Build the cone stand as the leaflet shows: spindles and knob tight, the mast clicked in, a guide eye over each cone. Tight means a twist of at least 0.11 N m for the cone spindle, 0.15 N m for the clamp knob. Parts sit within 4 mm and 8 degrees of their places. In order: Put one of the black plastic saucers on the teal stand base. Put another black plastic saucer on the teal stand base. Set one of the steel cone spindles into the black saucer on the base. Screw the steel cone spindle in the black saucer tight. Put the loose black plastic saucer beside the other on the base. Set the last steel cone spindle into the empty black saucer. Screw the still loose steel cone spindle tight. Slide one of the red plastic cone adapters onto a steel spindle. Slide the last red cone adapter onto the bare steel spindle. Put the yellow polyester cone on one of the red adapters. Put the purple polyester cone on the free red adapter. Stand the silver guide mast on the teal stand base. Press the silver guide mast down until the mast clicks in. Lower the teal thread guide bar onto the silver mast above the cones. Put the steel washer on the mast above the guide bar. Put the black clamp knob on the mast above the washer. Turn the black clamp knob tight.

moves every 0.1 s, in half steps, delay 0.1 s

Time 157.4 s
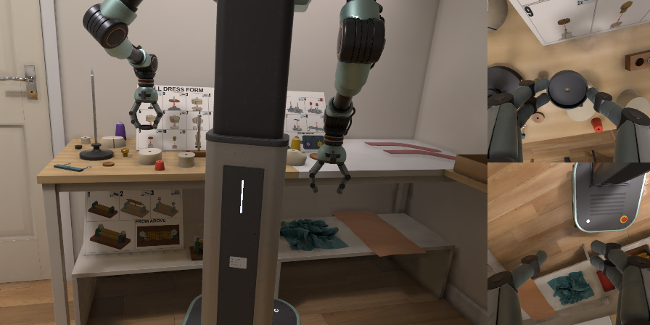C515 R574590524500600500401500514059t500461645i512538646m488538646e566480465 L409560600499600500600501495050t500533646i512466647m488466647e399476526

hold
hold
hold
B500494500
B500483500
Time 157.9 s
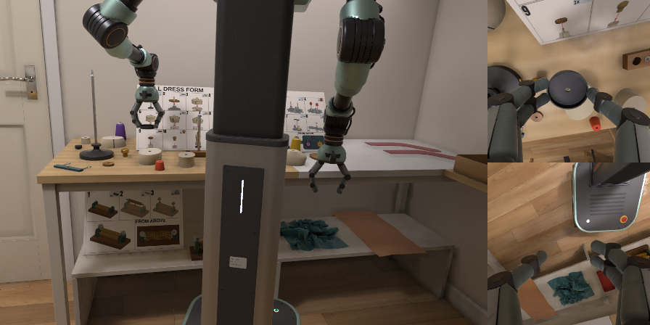C515 R574590524500600500401500514059t500461645i512538646m488538646e567480465 L410560601500600500600500495050t500533646i512466647m488466647e400476526

B500471500
B500459501
B500450501
B500442501
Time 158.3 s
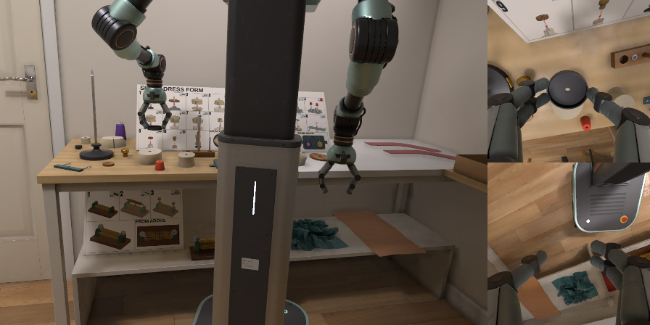C515 R588590522500600500401500514059t500461645i512538646m488538646e584480463 L423560599500600500600500495050t500533646i512466647m488466647e416476523

B500438500
B500435501
B500436501
B501437501
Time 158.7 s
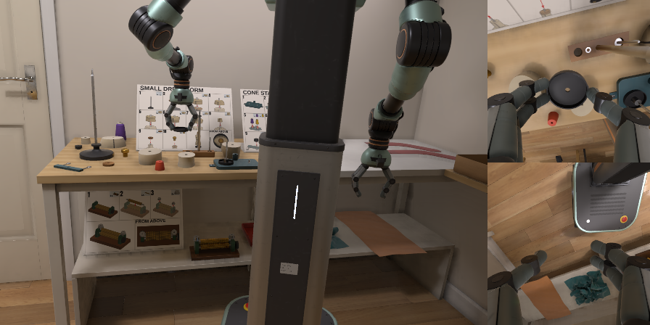C515 R615590519500600500401500513059t500461645i512538646m488538646e611480459 L450559595500600500600500495050t500533646i512466647m488466647e444476519

B501443500
B500450500
B500457501
B500467501
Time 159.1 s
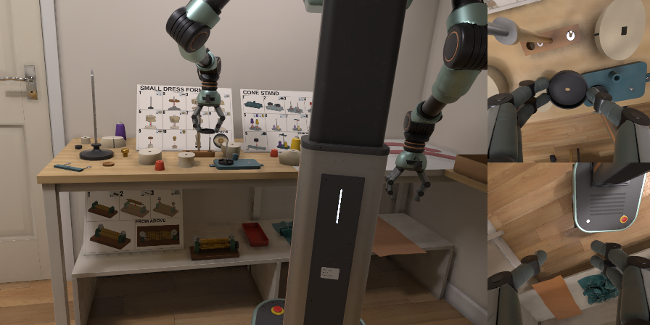C515 R639591516499600500401499513059t500461645i512538646m488538646e633480456 L475559592499600500600501495050t500533646i512466647m488466647e466476516

B500479500
B500491500
hold
hold
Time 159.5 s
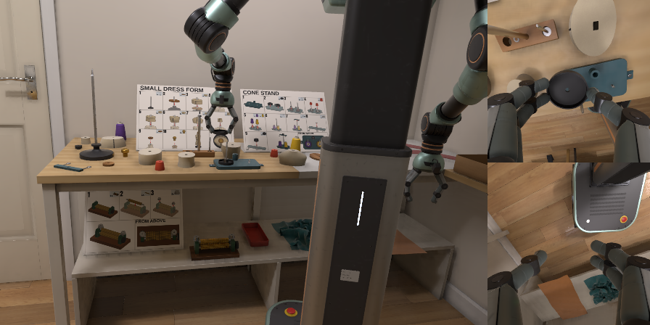C515 R647591515499600500401499513059t500461645i512538646m488538646e639480456 L482559590499600500600501495050t500533646i512466647m488466647e472476516

hold
hold
hold
L516502495500506500500
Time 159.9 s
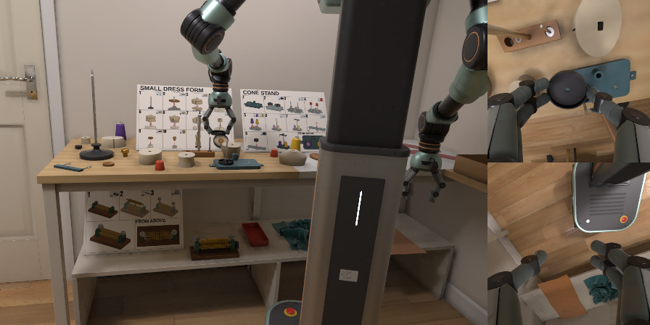C515 R646590515500600500401500513059t500461645i512538646m488538646e639480456 L481560590500600500600500495050t500533646i512466647m488466647e471476516

L527510491500512500500
L542520485500520500500
L560530478500530500500
L579538470500538500500
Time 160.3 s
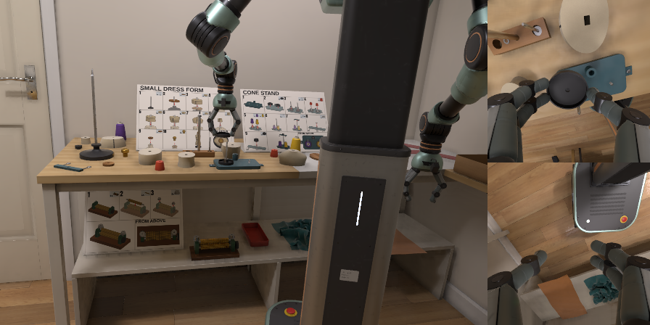C515 R646590515500600500401500513059t500461645i512538646m488538646e639480456 L488563588500600500599500483050t500533646i512466647m488466647e479482512

L589542467500542503500
L586538471500540503500
L572532475500534500500
L549524482500524500500
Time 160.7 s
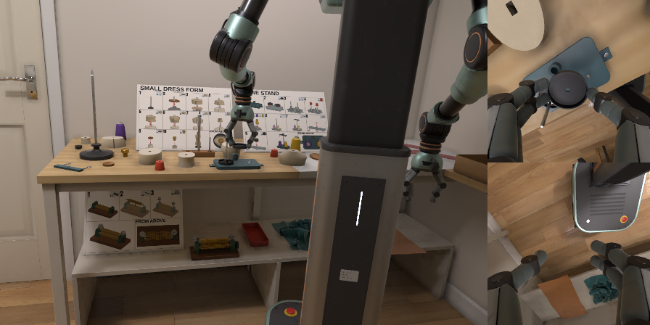C515 R646590515500600500401500513059t500461645i512538646m488538646e639480456 L506572582499600501589501455050t500533646i512466647m488466647e497490506

L531516489500516500500
L515508494
L504502498500502500500
hold
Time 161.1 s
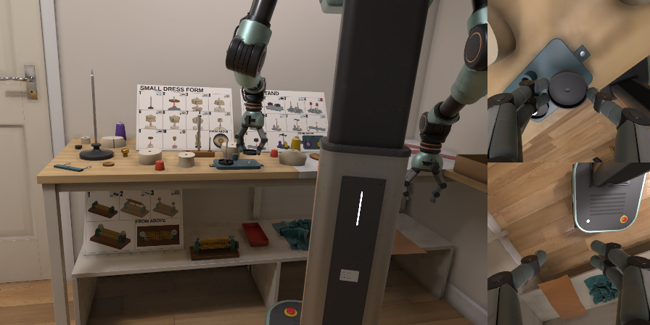C515 R646590515500600500401500513059t500461645i512538646m488538646e639480456 L512575580499600501584501446050t500533646i512466647m488466647e502492505

hold
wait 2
L498498499
hold
hold
